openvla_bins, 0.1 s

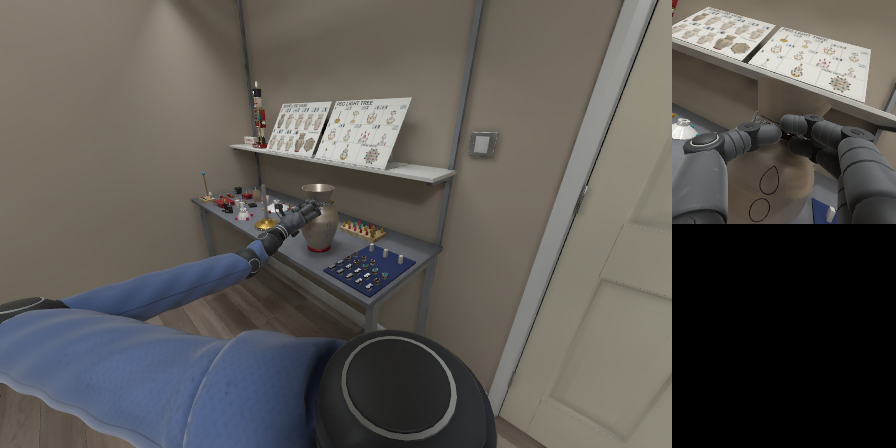R -101 -76 1011, 46 -54 70, 80 -9 -59, 3, tips 0 -15 159, 15 5 158, -15 16 161. Base. Head -72 22. Camera 1284, 0 -92 -38

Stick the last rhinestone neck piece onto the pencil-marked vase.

128 128 128 128 128 128 10 128 127 128 128 129 128 128 129 128 128 128 128 128 128
